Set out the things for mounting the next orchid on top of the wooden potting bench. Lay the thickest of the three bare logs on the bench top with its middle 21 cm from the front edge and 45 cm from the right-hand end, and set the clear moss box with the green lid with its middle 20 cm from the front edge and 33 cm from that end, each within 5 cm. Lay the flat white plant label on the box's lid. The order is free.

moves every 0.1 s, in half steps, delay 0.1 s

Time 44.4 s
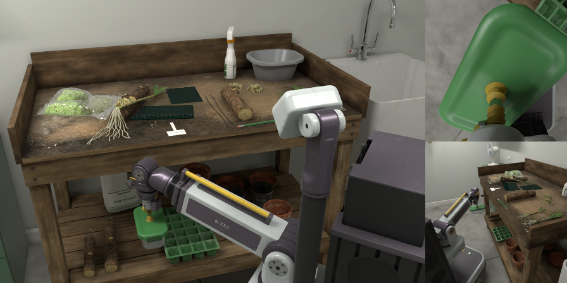C528 R443723541500600500550500587000e465681529

R500442500e498446500
R500446500e498450500
R500458500e498458500
R500458500e498458500
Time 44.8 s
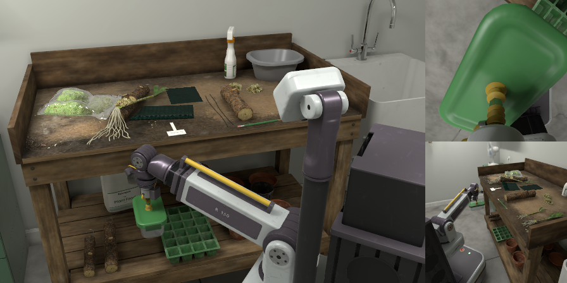C528 R443712541500600500550500587000e465670530

R500456500e498456500
R500452500e498454500
R500452500e498452500
R500452500e498454500
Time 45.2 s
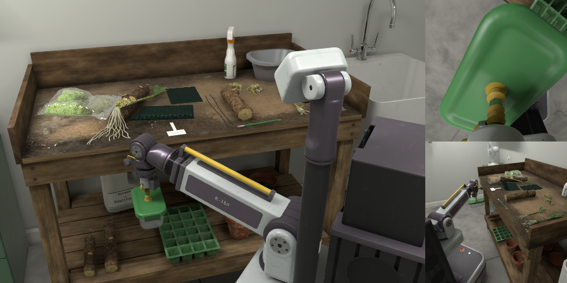C528 R443702541500600500550500587000e465661530

R500458500e498458500
R500458500e498458500
R500454500e498454500
R500452500e498454500
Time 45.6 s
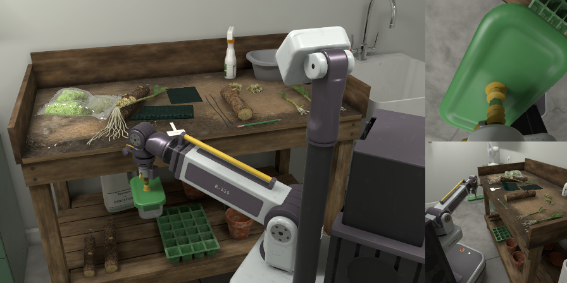C528 R443692541500600500550500587000e465651530

R500452500e498454500
R500452500e498454500
R500454500e498454500
R500456500e498456500
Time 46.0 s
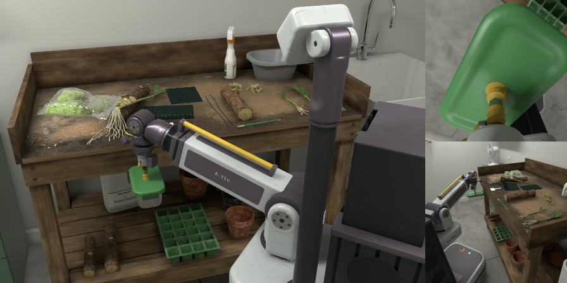C528 R443682541500600500550500587000e465641529

R500456500e498456500
R500454500e498454500
R500452500e498454500
R500454500e498454500
